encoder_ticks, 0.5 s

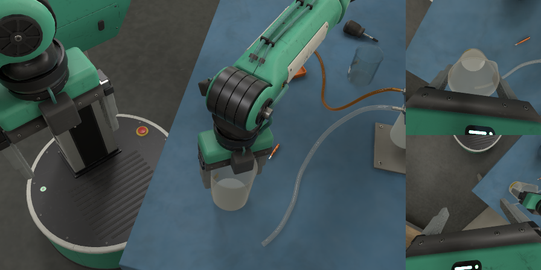R joints 97 34 -64 110 -73 115 -99, 484 -132 305, 0 0 -100, 0 100 0, 110. L joints 90 30 -88 103 90 -92 53, 558 88 98, 0 1 -100, 35 94 1, 85. Torso joints 590. Camera 828 -177 744, -46 35 -81, 61 80 -1
3156,2431,1315,3296,1218,3360,925,110,3070,2394,1041,3222,3072,1003,2647,85,590

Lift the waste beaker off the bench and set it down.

3156,2431,1314,3295,1217,3360,923,110,3049,2506,1040,3355,3057,1010,2666,83,589
